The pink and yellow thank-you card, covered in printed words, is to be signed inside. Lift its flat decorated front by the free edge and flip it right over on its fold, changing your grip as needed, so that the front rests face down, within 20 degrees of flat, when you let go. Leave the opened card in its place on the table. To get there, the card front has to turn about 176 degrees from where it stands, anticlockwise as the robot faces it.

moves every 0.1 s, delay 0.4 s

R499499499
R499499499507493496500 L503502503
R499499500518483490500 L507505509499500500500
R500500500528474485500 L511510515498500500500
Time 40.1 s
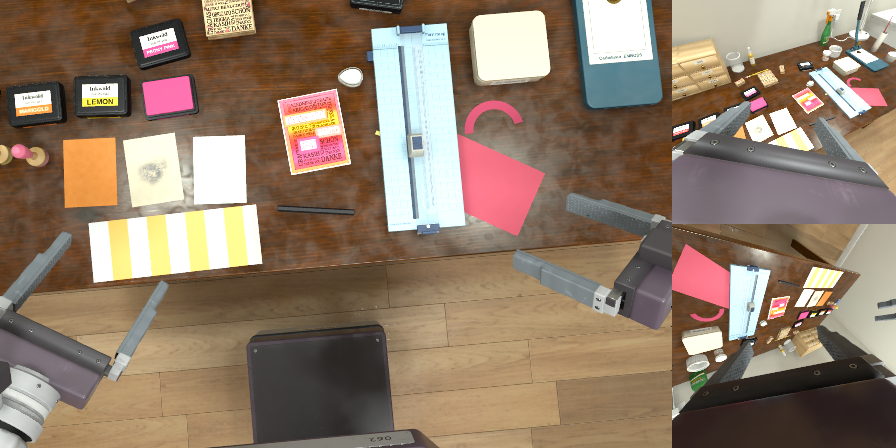C587 R565658256433563538430461441110e568608184 L437655245527560575586520453110e449596141

R500500500534468481500 L516514520497500500492
R499500500537466480500 L518516522497500500500
R499499499537465479500 L518517522497500500486
R499499499538464479500 L518518521497499500500
R499499499538464479500 L517519521497499500486
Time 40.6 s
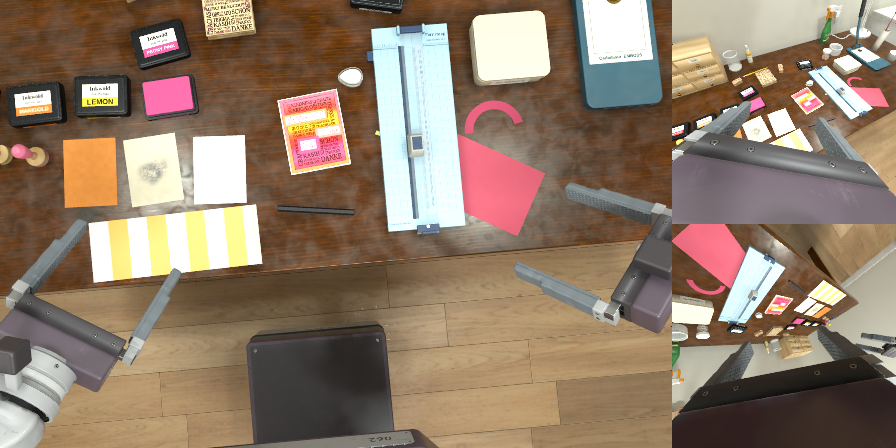C587 R565658256433563538446493416110e568608184 L441658250527562574586519453102e448595144

R491503505530471482500 L517520521497500500500
R477510514517481487497 L517521521497500500486
R465516522509487490500 L516521520496500500500
R460520525507488490487 L515522519496500500486
R459523525508488489500 L515523519497500500500
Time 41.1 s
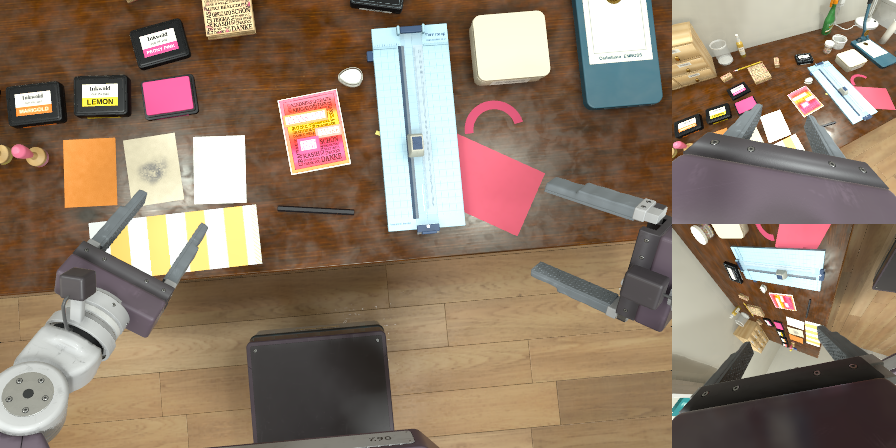C587 R565658256433563538513561422110e568608184 L451668262527567570586516452074e444596156

R460525524509488489490 L515524518497500500485
R462526523509488489500 L514525516497500500500
R463527523509488489490 L514526516497499500486
R464529523509488489500 L513526516497499500500
R466530522509488489490 L512527515497500500489
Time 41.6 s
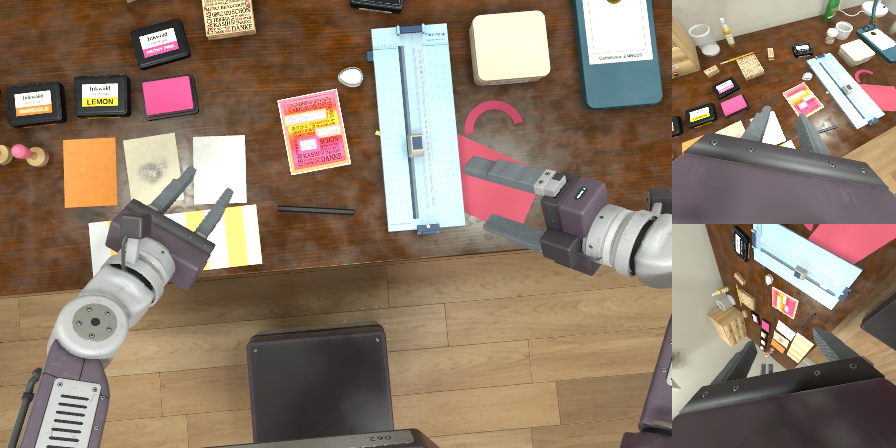C587 R546669268437570533544568442088e561608190 L460681273526572565586513451033e445600171

R468532521509488489500 L512528514497500500500
R470534519509488489489 L511528513497500500495
R472535519509488489500 L511528512497500501500
R473536518509488489500 L510529512497500501500
R475538516509487489500 L510531511497500500500
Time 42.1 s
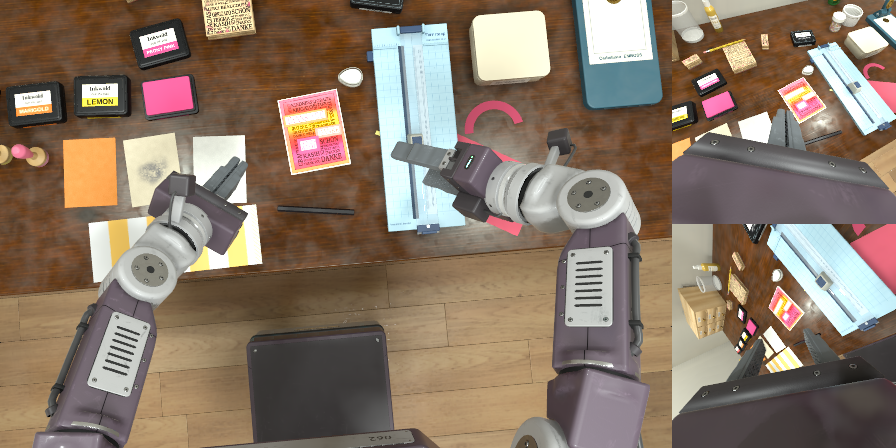C587 R528684281444577530569564465067e552613199 L467695281526576560586510451002e448608186

R477539516510487489500 L509531510497499500500
R479541515510488489500 L508531509497499500500
R481542513509488489497 L508531509497500500500
R484538511508489490497 L506528507497500500500
R488531508507492492497 L505522505498500500500
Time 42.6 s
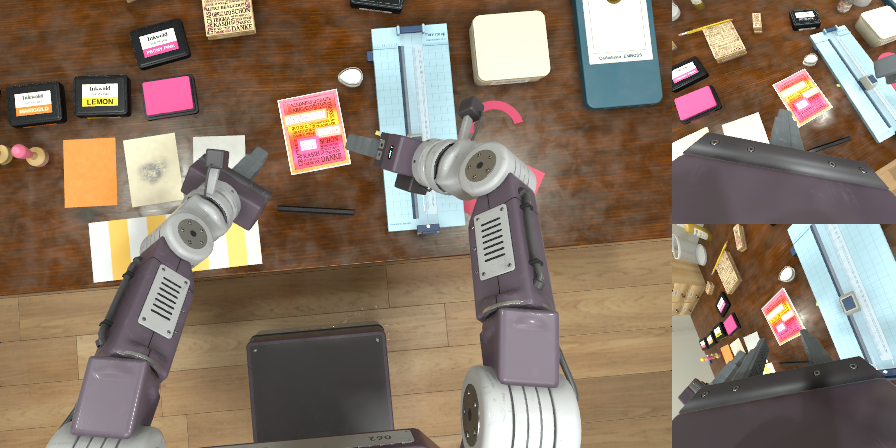C587 R514704290453583530585551493056e544622210 L473712288525580555586507450000e451618198

R493519505505495495500 L503513502
R498508501 L501505500500500500500
hold
hold
R500499499
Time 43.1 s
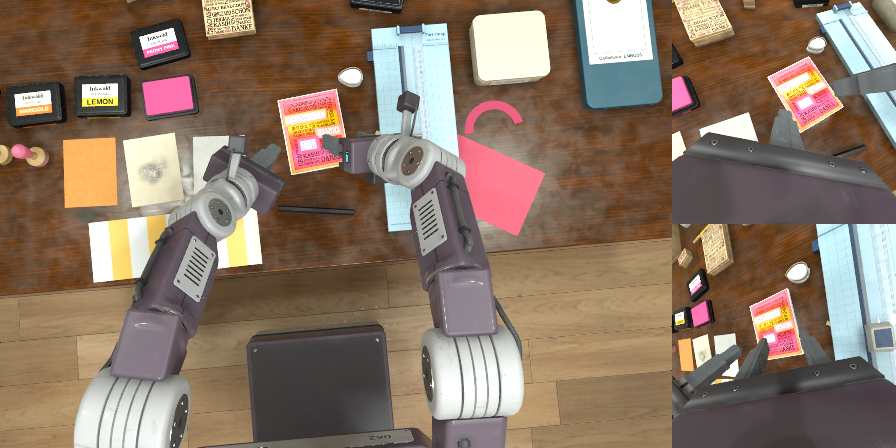C587 R505724297461586533592536517053e536633217 L476726292524583550587505450000e454630207

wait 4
R500498498 L500498498
hold
hold
hold
R498508499 L503509500
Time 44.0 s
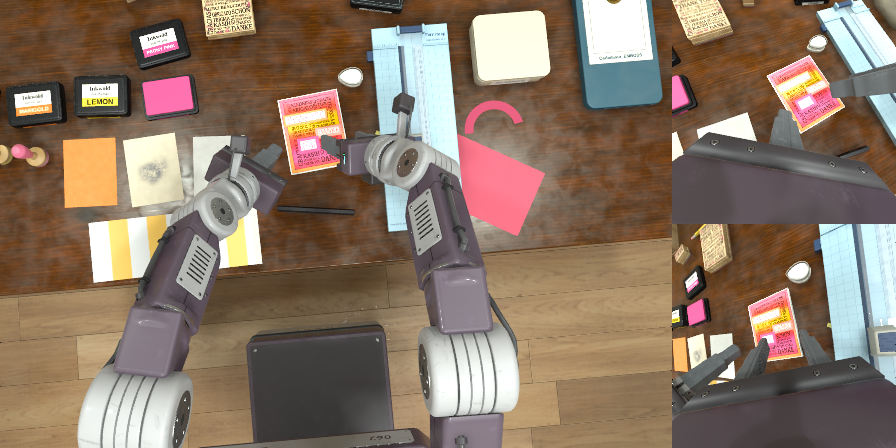C587 R505725297461586534592535518053e535635218 L476727292524583550587505450000e454631207

R496517499 L507518501
R496518499 L508519501
R497512499 L506513500
R497507498 L503508499
R497504498 L501505499
R496501498
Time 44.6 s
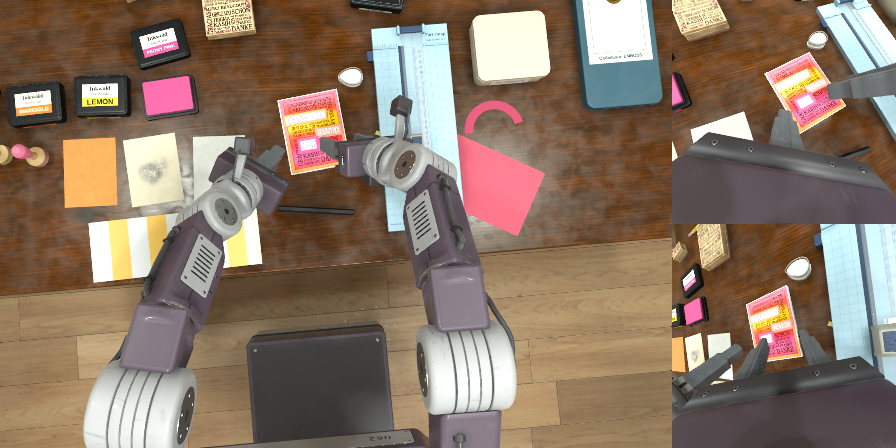C587 R504728296461586534592535518053e535636219 L478730292524583550587505450000e455634209

R495500498
R495500499
R495498499500500501500
R494494498500501508500
R495490498501502516500
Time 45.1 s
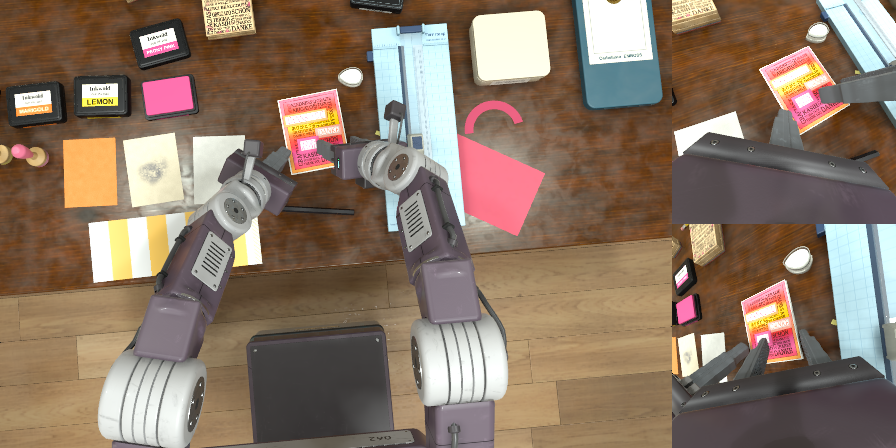C587 R503732296461586534592534518053e534639220 L480735293524583550587505450000e456637210

R496489498501502519500
R495491498501503520500
R495493498501503520500
R496494499501503520500 L501500500
R499494500500502518500 L504491504
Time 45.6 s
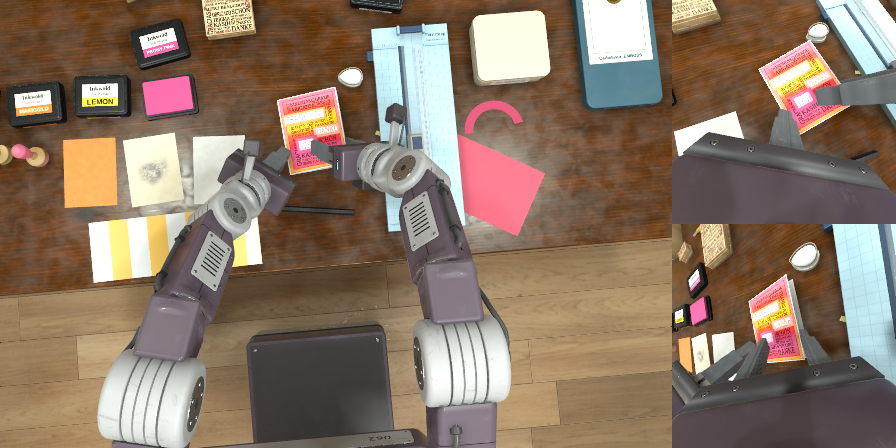C587 R500730296453581535588544516053e536638220 L480735293524583550587505450000e456637210

R500495500499501515500 L508482508
R500496499499501509500 L515483514
L519491518
L515501513
L508506505
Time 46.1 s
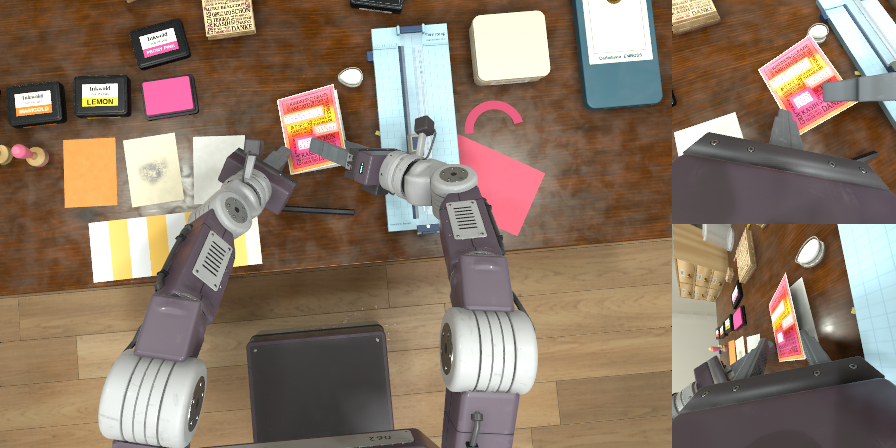C587 R498727295430560538569571513053e544643222 L480734293524583550587505450000e456637210

R500499499 L503505501
R500498499500499500487 L499500499
R500495499 L493490495
R500493499500500500465 L485479490
R499490498 L473473482
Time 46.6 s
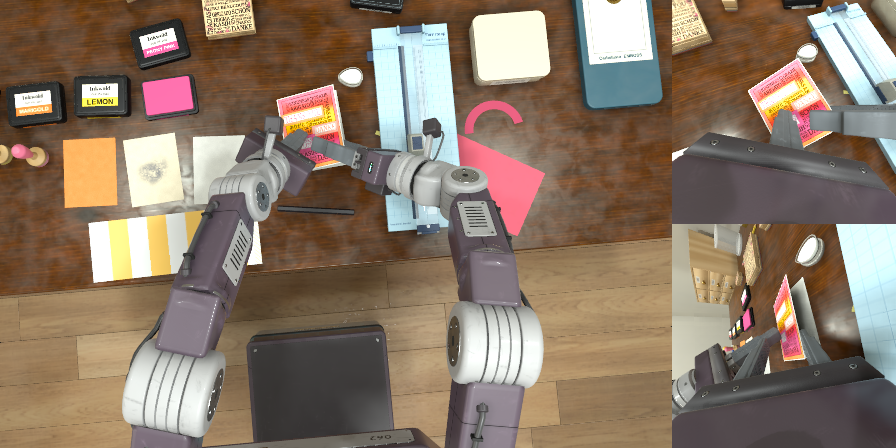C587 R498726295426555539563577512053e545645222 L487731300524583550586505450000e460642212

R497489498500500500477 L465474474
R496491498 L465479473
R497494498500500499500 L471484476
R498497499 L483492485
L493497494
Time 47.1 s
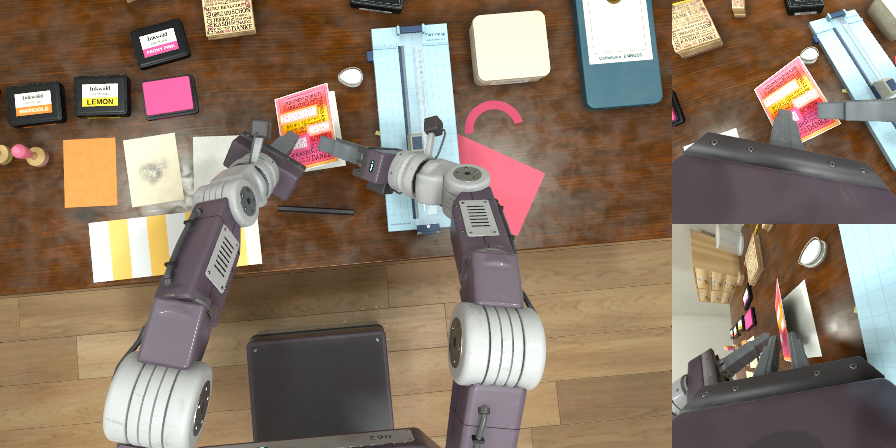C587 R499724295425555538563577512018e545643222 L482724296524583551587505450000e457633208

hold
hold
hold
R497496499502500495500 L489493491501500500500
R494492498502500491500 L477487483502500500510
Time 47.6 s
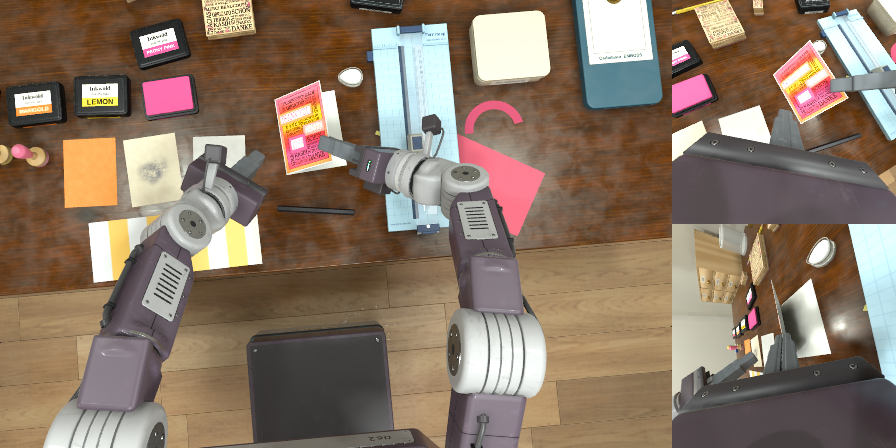C587 R497721295426555538563577512000e545641221 L470718288524583551587505450000e450623202

R491489497503500486500 L467483477503500499500
R489489496504500482500 L462482474503500499531
R488489496504500480500 L459482473503500500500
R488490497504500480500 L458483474503500500522
R488492497504500481500 L458484475503501500500
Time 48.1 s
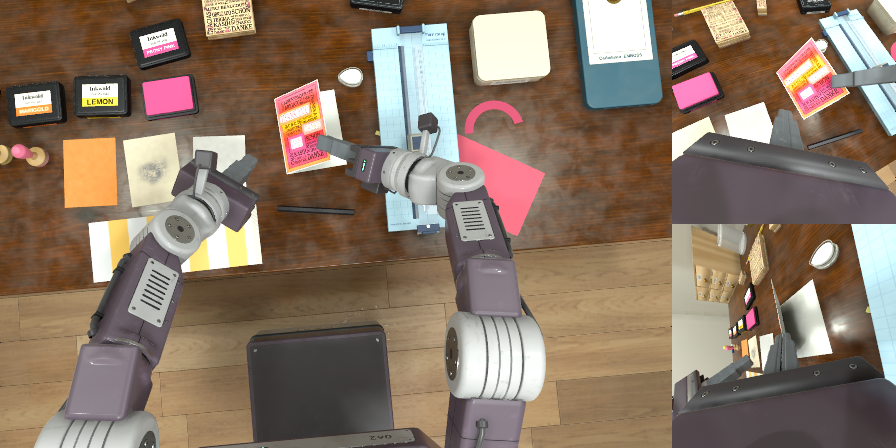C587 R496719295429559539567573513000e543638220 L465715285524582552587506450000e448619199

R488493497504500481500 L457485476503501500521
R486494496503500481500 L456486476503500500500
R485495497504500481500 L456486477503500500521
R485496497504500481500 L456486478503500500500
R486497497504500481500 L455487479502500500515
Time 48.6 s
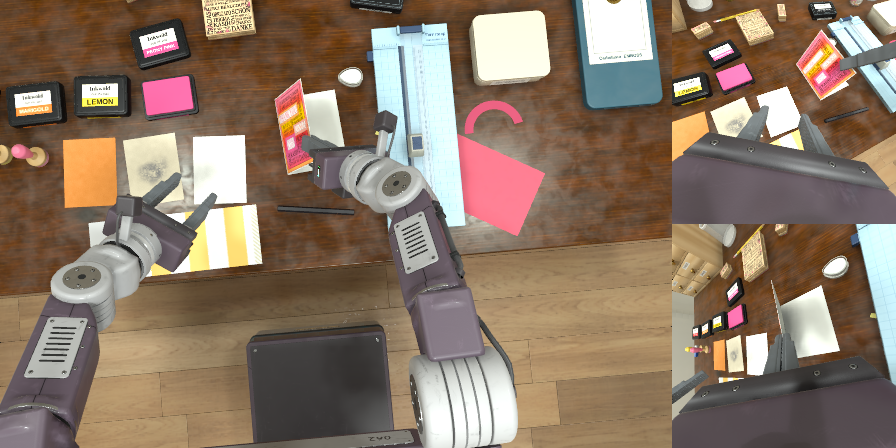C587 R490715294452577543588545517000e531626212 L444706272525578557586508450053e437609187

R487499497504500481500 L455488479502500500500
R487500497504501481500 L454488480503500500500
R487501497504501480500 L454489480503500500500
R488502497504500480500 L454490481503500500500
R488503496504500481500 L459491484
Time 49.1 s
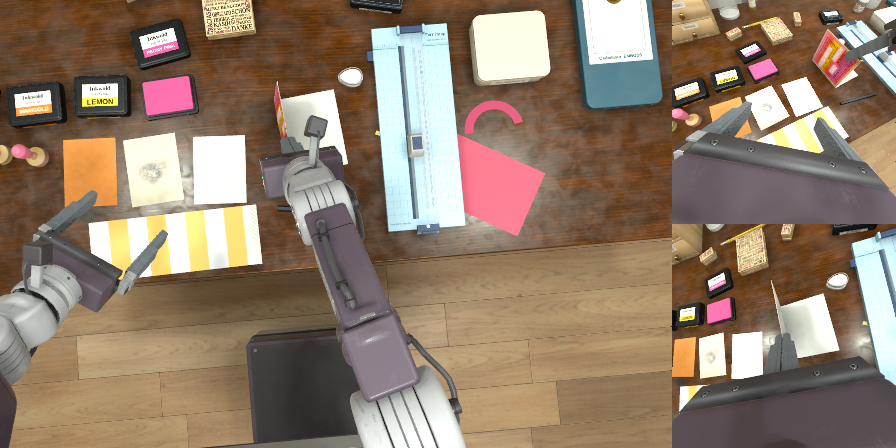C587 R482712292480585548597512519000e518624207 L421699261526575561586510451110e428606177

R487505496505501481512 L466493487502500501500
R487506497505501481500 L475495490
R487507497504500482524 L482496492501500500500
R489508497505499485500 L490497496
R491508496506498488514
